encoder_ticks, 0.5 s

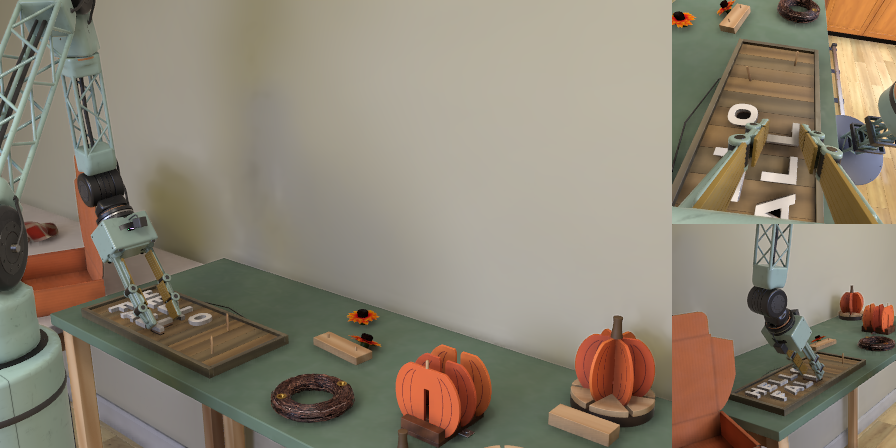R joints -40 47 124 -42 43 -9, 502 199 52, 0 -60 -80, -100 0 0, 53. Torso joints 222. Camera -455 -1296 760, 69 67 -28, 69 -73 -3
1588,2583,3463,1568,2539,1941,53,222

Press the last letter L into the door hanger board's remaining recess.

1588,2595,3462,1559,2530,1952,44,222
